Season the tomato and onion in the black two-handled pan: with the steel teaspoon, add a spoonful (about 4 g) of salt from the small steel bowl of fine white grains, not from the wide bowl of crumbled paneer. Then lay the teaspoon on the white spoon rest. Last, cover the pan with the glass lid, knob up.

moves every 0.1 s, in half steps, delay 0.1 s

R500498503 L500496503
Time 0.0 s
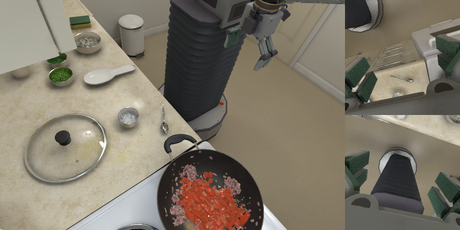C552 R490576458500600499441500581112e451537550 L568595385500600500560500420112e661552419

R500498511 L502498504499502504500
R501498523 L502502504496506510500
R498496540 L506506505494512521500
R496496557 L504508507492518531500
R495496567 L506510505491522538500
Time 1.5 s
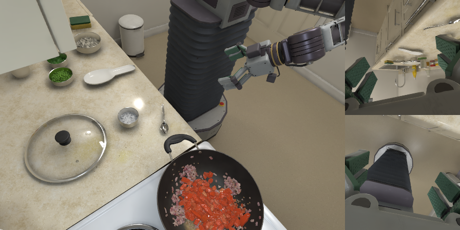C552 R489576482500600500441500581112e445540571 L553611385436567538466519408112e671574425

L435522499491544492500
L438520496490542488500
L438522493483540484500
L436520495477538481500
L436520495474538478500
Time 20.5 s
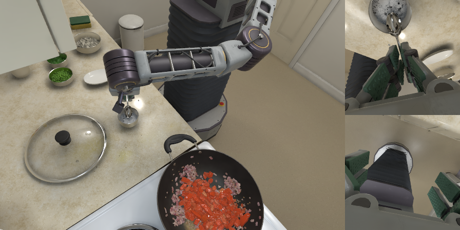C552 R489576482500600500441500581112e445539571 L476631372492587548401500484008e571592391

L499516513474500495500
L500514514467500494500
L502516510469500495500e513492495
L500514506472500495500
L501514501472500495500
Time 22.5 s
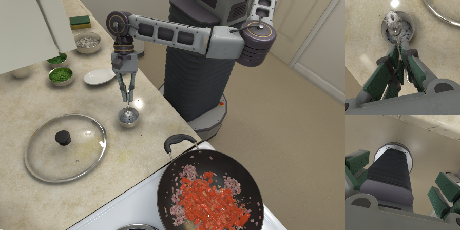C552 R489576483500600500441500581112e445540571 L475638378507587451401499484008e572586390

hold
hold
hold
hold
hold
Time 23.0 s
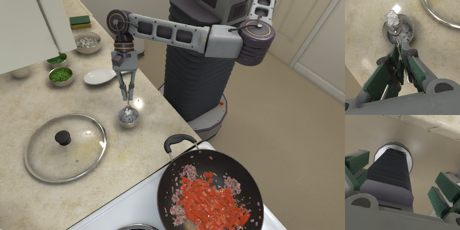C552 R489576482500600500441500581112e445539571 L475637378508585447401499484008e571585391

L500488503
L501476501501500499500
L501456501503500500500
L503442500506498503500
L504428498507498501500
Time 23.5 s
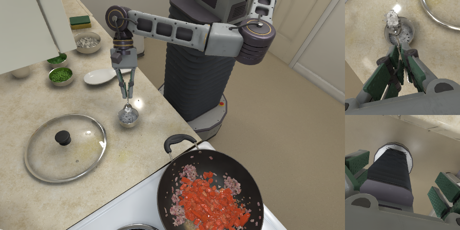C552 R489576482500600500441500581112e445539571 L475633378508585448401500484008e571584391

L506424497507500501500
L510430493507498501500
L516444483506496500500
L527464465503492500500
L539480449501490501500
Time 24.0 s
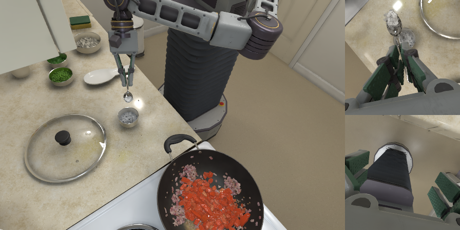C552 R489576483500600500441500581112e445539571 L477616375508589454402500482008e573579390

L548492441501488501500e532494492
L550496438501486501500
L550498438500486500500
L552502436500486500500
L550500435500488500500
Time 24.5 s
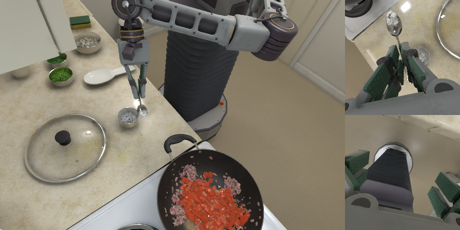C552 R489576482500600500441500581112e445539571 L490615358513589457405499470008e585578387

L549498436500488500500
L550498435500486500500
L550498435500486500500
L550498435500486500500e517496499
L550500438500488500500e517494499
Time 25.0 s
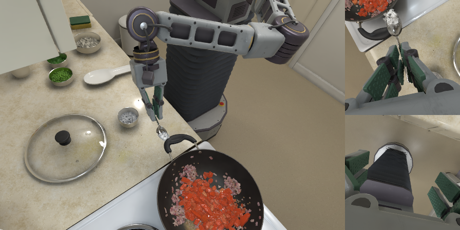C552 R489576482500600500441500581112e445539571 L502615342517590460408500460008e591579387

L552498436499488501500
L552498433499486501500
L550498435500486500500
L550498435500486500500
L550498438500488503500
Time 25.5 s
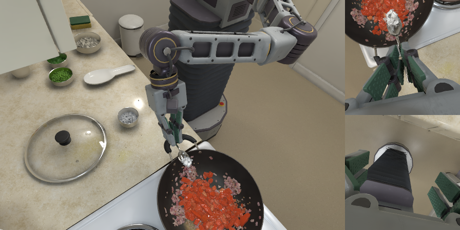C552 R489576482500600500441500581112e445539571 L516616322522590463415500448008e595578386

L549496439502488504500
L540492452506490514500
L530486468511494527500
L524480484515496539500
L520478494521498547500
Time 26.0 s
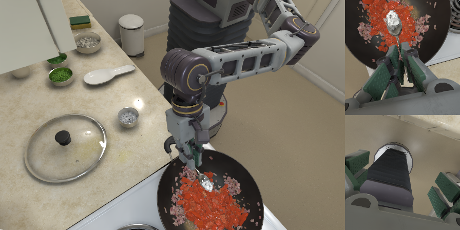C552 R489576482500600500441500581112e445539571 L526616309515594470419494441008e598578386

L518478498523500552500
L520480497524502553500
L521480495523502554500
L525480494524500556500
L529482492526500554500
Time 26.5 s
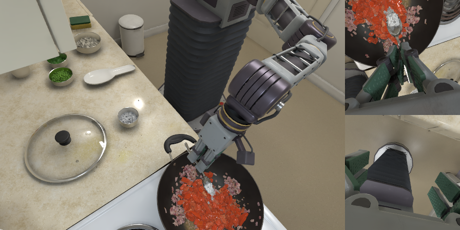C552 R489576482500600500441500581112e445539571 L531612307472595491427472437008e612581387

L532484492526500554500e526512505
L534488490524500556500e520512502
L535492489523500554500
L535498489523500552500
L529500492521500545500
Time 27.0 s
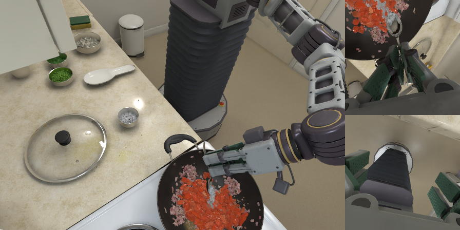C552 R489576482500600500441500581112e445540571 L539610303430570511445456429008e620584389

L521502495515500533500
L514500500509502522500
L507498504503502511500
hold
L500496506
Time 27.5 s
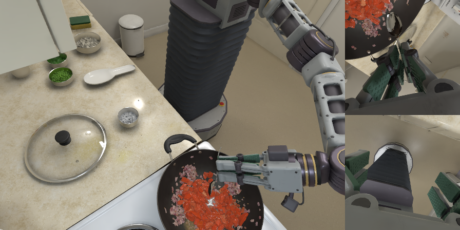C552 R489576482500600500441500581112e445540571 L544611301414547519457452423008e618588389

hold
L499496507
L489492514498502496500
L477488528494506489500
L459480547488514478500
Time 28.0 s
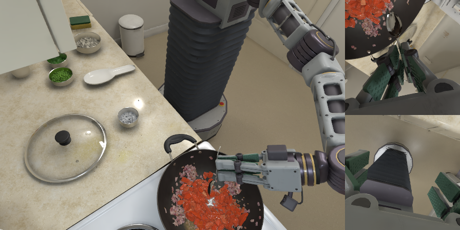C552 R489576482500600500441500581112e445540571 L543611302415548519456453424008e619588389

L443474564484520471500
L427470580478524465500
L423472587475528463500e479480494
L424472590473528464500e470480491
L426476590472528465500e466478490
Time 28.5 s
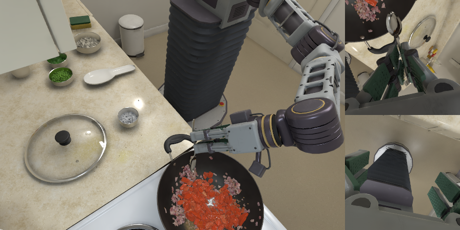C552 R489576482500600500441500581112e445540571 L528606318435572523431456442008e620584389

L428482594469528466500e462484491
L429482596466530466500
L429492598467530471500
L434502597470532477500
L435512598474534481500
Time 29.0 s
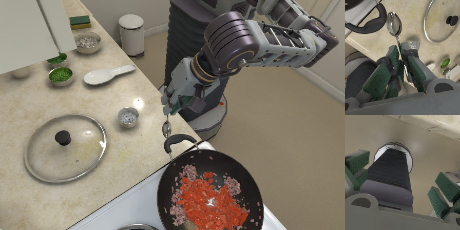C552 R489576482500600500441500581112e445539571 L509602341464593511409468474008e611580387

L432520604477538484500e449500493
L435526601478536488500e452502496
L438526598477536489500e449502496
L441528598477536489500e446504499
L439528597477538492500e445504500
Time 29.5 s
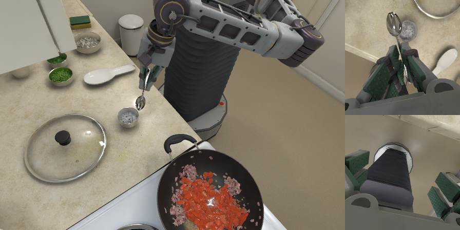C552 R489576482500600500441500581112e445539571 L490608369480598496403481515008e597580386

L441530595476538494500e444506505
L442530591476538496500e444506505
L442528588476538499500
L443530587475536501500
L444532582476536502500
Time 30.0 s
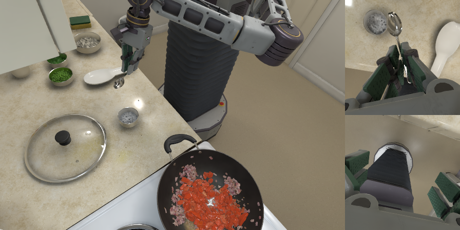C552 R489576482500600500441500581112e445539571 L476616390481597482412491547008e586581387

L446532575479534502500
L451534567484530502500
L458534554492526503500
L462538546497524503500e465512511
L465538544499522501500e468512511
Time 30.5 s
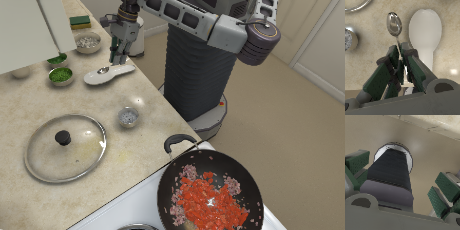C552 R489576483500600500441500581112e445539571 L462625409473592473429500571008e573585390

L466536539499520501500e466516512
L471532533501518501500e473518511
L478522526501514501500e478512509
L488512516500510500500
L496504510
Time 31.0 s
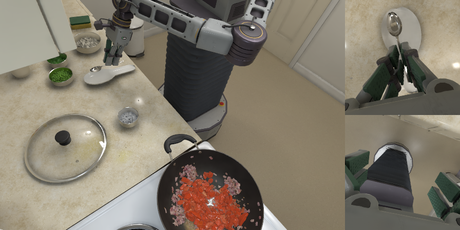C552 R489576483500600500441500581112e445539571 L454635418469592478442500582008e566588393

hold
L501496501
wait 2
L501498501
hold
L503500500
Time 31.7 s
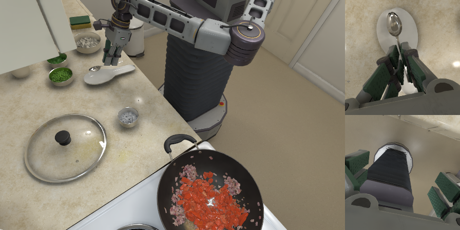C552 R489576483500600500441500581112e445539571 L453636419468592478444500583008e566588393

hold
hold
L501496501499500501500
hold
L501500501501500499500
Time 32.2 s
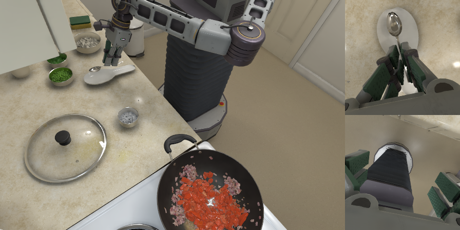C552 R489576483500600500441500581112e445539571 L453636419468592478444500583008e566588393

L500506500504500496500
L498514496505502491500
L497522494508502488500
L498524496508502488500
L499522499
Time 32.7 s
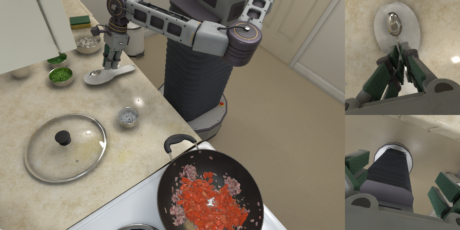C552 R489576483500600500441500581112e445539571 L453641417475595484445500584008e563590394

L501516499
L501510501500500500500
L501504501501500499507
L501502501
hold
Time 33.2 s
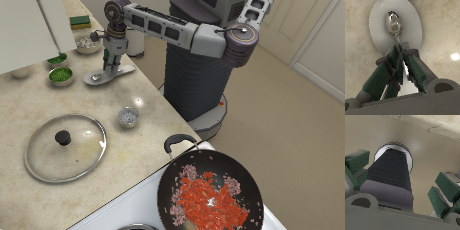C552 R489576483500600500441500581112e445539571 L452644417477596485445500584015e563591395

hold
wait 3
L501496501
L501494501
hold
hold
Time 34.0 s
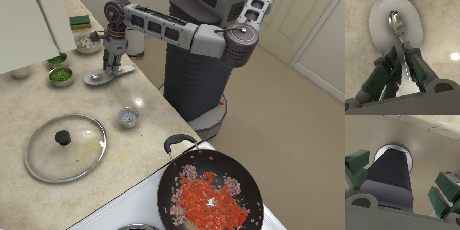C552 R489576483500600500441500581112e445539571 L452644417477596485445500584015e563591394

hold
L501490501
L501480501
L500462500499500501500
L501448496499500501515
L497436483497498503500
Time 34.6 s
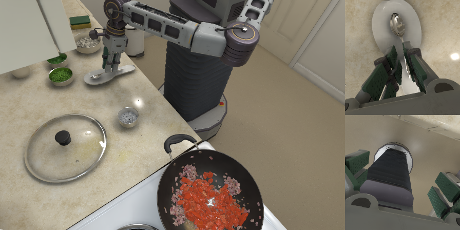C552 R489576483500600500441500581112e445539571 L452641417476596485445500584015e563590394

L493432466496496504540
L487440444493492507540
L484450424492490512500e503478497
L477462404490488513500e506482497
L475470389488486516500e506488497
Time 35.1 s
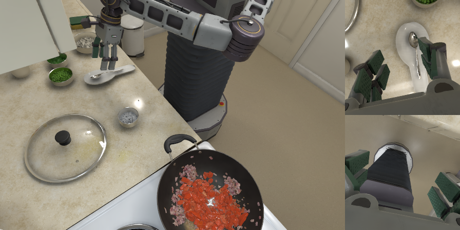C552 R489576483500600500441500581112e445539571 L449625403471593478440500580070e565583393

L472480381485484516500
L471484374484482517500
L471484376485482516500
L472486381485484516500
L471486382482484516500
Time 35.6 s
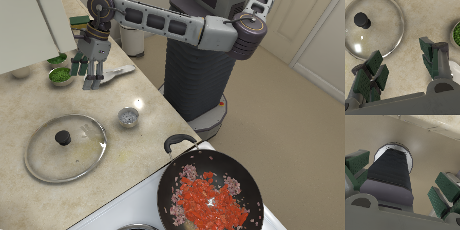C552 R489576482500600500441500581112e445540571 L441620371464585463429500571070e563582394

L472490386482484516500
L476498397485486513500e465498517
L479510412486488512500
L482518431488490510500
L489526448490492507500
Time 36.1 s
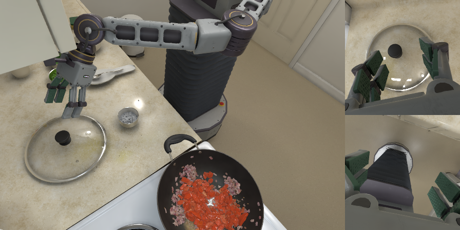C552 R489576482500600500441500581112e445540571 L434621343460576448421500561070e556583397

L492520465492496506500
L495512479
L498504493
L501498501499498501500
hold
